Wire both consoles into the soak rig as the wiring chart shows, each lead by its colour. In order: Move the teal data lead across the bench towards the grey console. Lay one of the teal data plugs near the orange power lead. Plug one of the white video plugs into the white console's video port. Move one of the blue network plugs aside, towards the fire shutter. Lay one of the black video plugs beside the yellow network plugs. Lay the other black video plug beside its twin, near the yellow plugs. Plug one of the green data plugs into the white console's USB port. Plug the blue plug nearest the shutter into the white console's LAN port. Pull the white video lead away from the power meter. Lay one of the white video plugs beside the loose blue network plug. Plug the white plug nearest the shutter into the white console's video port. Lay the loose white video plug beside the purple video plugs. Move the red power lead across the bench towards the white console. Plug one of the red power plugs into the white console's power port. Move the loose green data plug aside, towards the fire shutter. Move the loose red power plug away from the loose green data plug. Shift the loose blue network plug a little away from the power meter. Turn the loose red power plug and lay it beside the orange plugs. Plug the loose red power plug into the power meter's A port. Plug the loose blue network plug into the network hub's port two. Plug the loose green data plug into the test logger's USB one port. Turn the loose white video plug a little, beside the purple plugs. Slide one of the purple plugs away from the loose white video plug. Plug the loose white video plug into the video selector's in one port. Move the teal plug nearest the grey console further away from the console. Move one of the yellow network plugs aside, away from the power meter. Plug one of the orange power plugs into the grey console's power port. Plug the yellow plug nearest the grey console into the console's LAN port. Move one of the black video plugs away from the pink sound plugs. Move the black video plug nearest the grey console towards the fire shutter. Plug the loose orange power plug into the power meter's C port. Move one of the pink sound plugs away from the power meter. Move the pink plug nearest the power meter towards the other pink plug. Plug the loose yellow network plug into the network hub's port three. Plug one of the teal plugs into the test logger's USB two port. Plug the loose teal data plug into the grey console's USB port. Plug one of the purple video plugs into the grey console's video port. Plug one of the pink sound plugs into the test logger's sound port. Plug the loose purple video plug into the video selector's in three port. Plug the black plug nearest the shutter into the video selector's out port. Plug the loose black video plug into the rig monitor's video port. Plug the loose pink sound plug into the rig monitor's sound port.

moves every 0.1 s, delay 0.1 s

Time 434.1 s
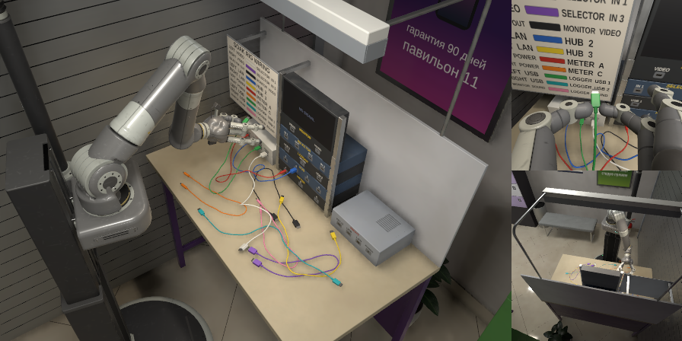C543 R487772602579525556559497419008t500482658i530595676m500513661r470596676e452660532

R523516473505518493500
R529514473504516493500
R534510472504514494500
R537505473502509496500t500506497i500499500m500490495r500498501
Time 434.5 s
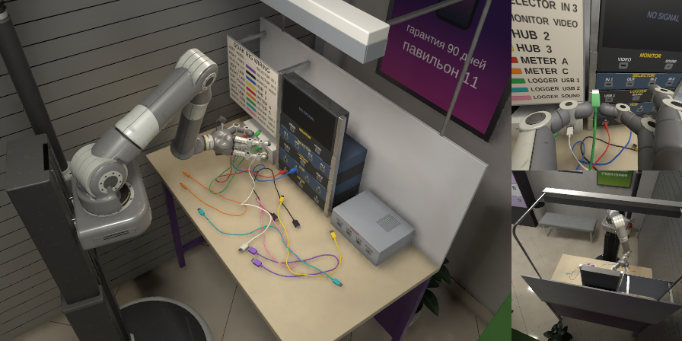C543 R499777590592514537537499407008t500482658i530595676m500513660r470596676e456673538

R537502476501504499500m500491495
R533499481t500503498m500494497
R525499486499500501500t500504498i500502499r500502499
R514503495496499505500
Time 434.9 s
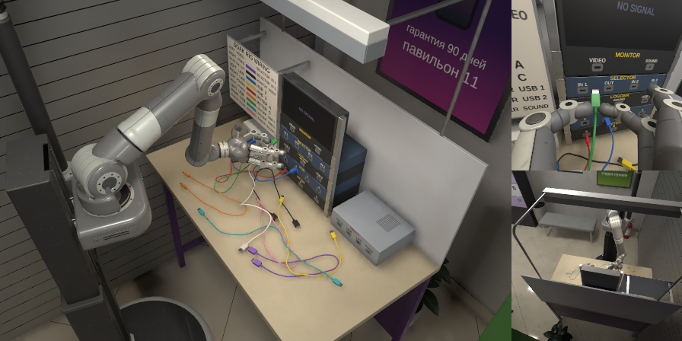C543 R514778580594512531531500405008t500482658i530594676m500513661r470594676e461675534

R506508503494498510500i500503499r500503498
R503510506493498513500m500493496r500502499
R502511506492498514500t500505498i500500501m500492496r500500501
R502510506492497514500t500506497i500498501m500491495r500499501
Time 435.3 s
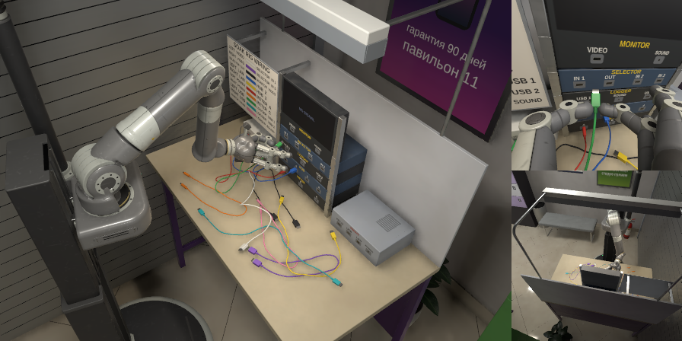C543 R517782582591528532534496406008t500482658i530598675m500513660r470597675e461670529

R503510505492497514500m500490495r500497501
R503510505492497514500t500507496m500489494r500499500
R503510506493497514500i500499500r500499500
R503511506493498514500
